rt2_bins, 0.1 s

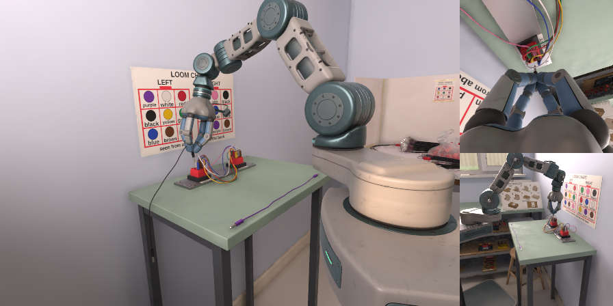R 532 -303 971, 17 23 -96, 12 96 25, 2, tips 0 -10 157, 11 0 158, 0 11 157, -11 0 158. Base. Camera 239 434 1120, 22 -95 -22, -98 -22 -4

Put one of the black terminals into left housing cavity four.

0 127 127 123 128 128 128 255 128 128 128 128 128 128 128 128 128 128 128 128 128 128 128
